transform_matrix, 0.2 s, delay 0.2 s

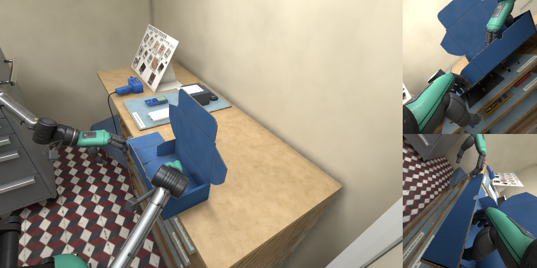R 575 -47 817, 36 1 -93, 4 100 3, 67, tips 12 7 124, 19 88 125, 4 89 125, -13 90 122, -27 90 109. L 449 181 811, 37 -8 -93, -91 16 -38, 64, tips 15 -8 124, 21 -86 125, 4 -86 126, -13 -87 122, -27 -89 109. Base. Camera 394 -428 1366, 45 65 -61, 85 -52 7
right matrix: -0.933 0.042 0.357 0.575 0.049 0.999 0.013 -0.047 -0.356 0.030 -0.934 0.817; gripper: 0.067; thumb: 0.012 0.007 0.124; index: 0.019 0.088 0.125; middle: 0.004 0.089 0.125; ring: -0.013 0.090 0.122; little: -0.027 0.090 0.109
left matrix: -0.182 -0.912 0.368 0.449 -0.983 0.165 -0.078 0.181 0.010 -0.376 -0.927 0.811; gripper: 0.064; thumb: 0.015 -0.008 0.124; index: 0.021 -0.086 0.125; middle: 0.004 -0.086 0.126; ring: -0.013 -0.087 0.122; little: -0.027 -0.089 0.109
base: 0.000 0.000 0.000

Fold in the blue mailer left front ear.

right matrix: -0.939 0.036 0.343 0.575 0.043 0.999 0.014 -0.050 -0.343 0.028 -0.939 0.803; gripper: 0.068; thumb: 0.015 0.006 0.125; index: 0.021 0.089 0.125; little: -0.027 0.092 0.108
left matrix: -0.181 -0.930 0.319 0.495 -0.983 0.170 -0.061 0.172 0.003 -0.325 -0.946 0.812; middle: 0.004 -0.087 0.125; ring: -0.012 -0.087 0.122; little: -0.027 -0.088 0.109
